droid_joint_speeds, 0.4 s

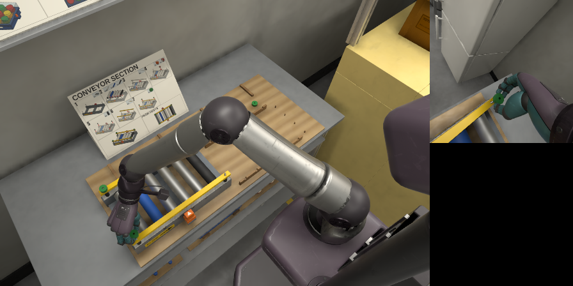R joints -32 58 10 78 42 49 -113, 411 435 169, -2 3 -100, -51 86 3, 19, tips 15 30 124, 24 65 125, 6 63 125, -10 43 56, -22 41 51. Torso joints 876. Base. Camera 8 417 1130, 44 -33 -83, -61 -79 -1

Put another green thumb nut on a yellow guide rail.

[-0.01, 0.05, 0.00, -0.03, 0.00, -0.02, -0.01, 0.96, 0.000, 0.000, 0.000, 0.000, 0.000, 0.000, 0.000, 0.000, 0.000, 0.000, 0.000, 0.000, 0.000, 0.000, 0.000, 0.000, 0.000, 0.000, 0.000]
